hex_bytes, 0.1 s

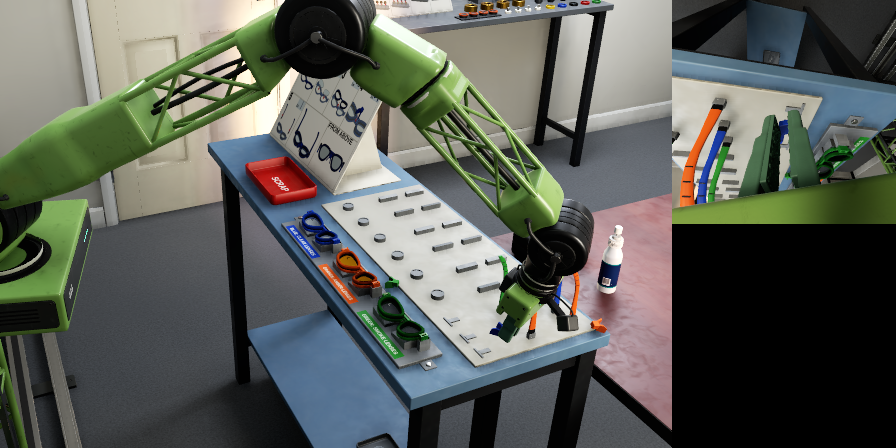R 295 802 1053, -18 95 25, -66 7 -75, 11. Base. Camera 1705, 0 49 87, 100 -1 0

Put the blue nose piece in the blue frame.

6DC82684D7BD826784EE7800800800
